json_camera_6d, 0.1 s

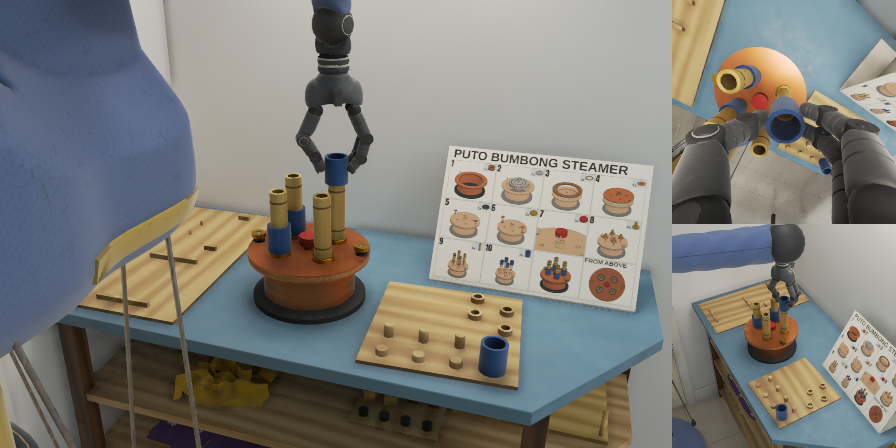R -1 -123 1307, 2 92 39, 99 -8 15, 38, tips 0 -31 176, 15 29 178, -15 30 178. Base. Camera 696, 0 -92 -40
{"arm": {"position": [-0.001, -0.123, 1.307], "rotation": [-0.169, -0.386, 0.907, 0.986, -0.083, 0.148], "gripper": 0.038, "thumb": [0.000, -0.031, 0.176], "index": [0.015, 0.029, 0.178], "middle": [-0.015, 0.030, 0.178]}, "base": [0.000, 0.000, 0.000]}

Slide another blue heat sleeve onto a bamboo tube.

{"arm": {"position": [-0.001, -0.115, 1.310], "rotation": [-0.169, -0.387, 0.907, 0.986, -0.083, 0.148], "gripper": 0.024, "thumb": [0.000, -0.021, 0.173], "index": [0.015, 0.022, 0.176], "middle": [-0.015, 0.022, 0.176]}, "base": [0.000, 0.000, 0.000]}
